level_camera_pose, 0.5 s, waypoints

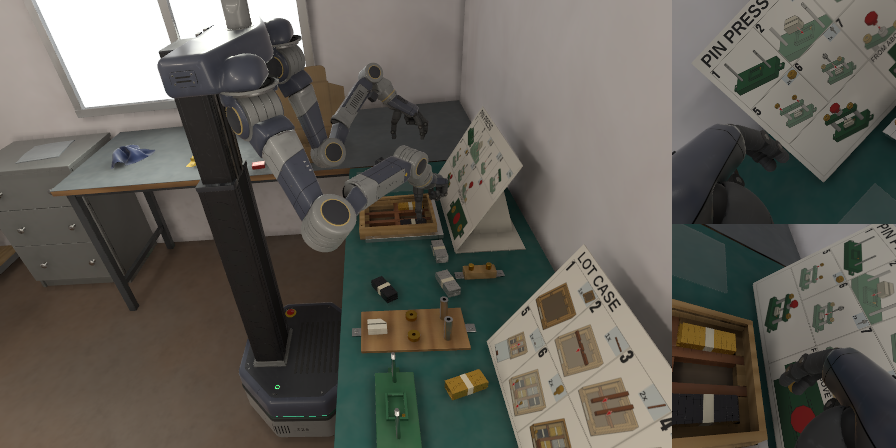R 185 672 1033, 4 100 4, 57 -6 82, 84, tips 15 -3 124, 24 96 125, 6 97 125, -10 40 66, -21 39 59. L 181 601 1377, 4 100 -2, -95 5 30, 83, tips 15 2 124, 24 -96 126, 6 -96 125, -10 -40 66, -22 -39 60. Base. Camera 782, -7 56 82, 99 12 0
R546668508504600504557494582084t500500500i500500500m500500500r500500500l500500500 L545650594504600498405505530083t500500500i500500500m500500500r500500500l500500500 B500500500

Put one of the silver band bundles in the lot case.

R550670489501600503515497599084i500501500l501500500 Lt500499500
